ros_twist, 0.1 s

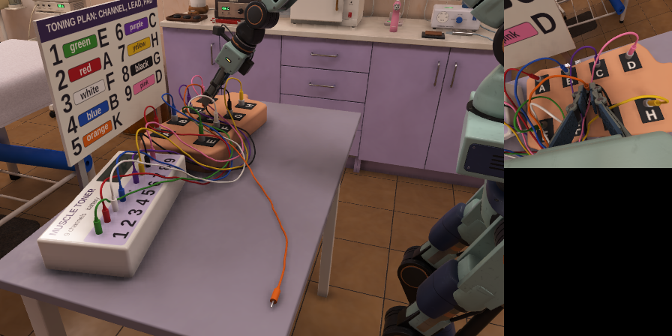R 756 -23 124, 56 6 -82, 9 -100 -1, 10. Base. Camera 133 965 549, 38 -78 -49, -90 -44 -1

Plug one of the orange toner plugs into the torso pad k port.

twist: {linear: {x: 0.013, y: 0.047, z: -0.003}, angular: {x: 0.00, y: 0.00, z: 0.00}}
gripper: {position: 0.006}
cmd_vel: {linear: {x: 0.000, y: 0.000}, angular: {z: 0.00}}
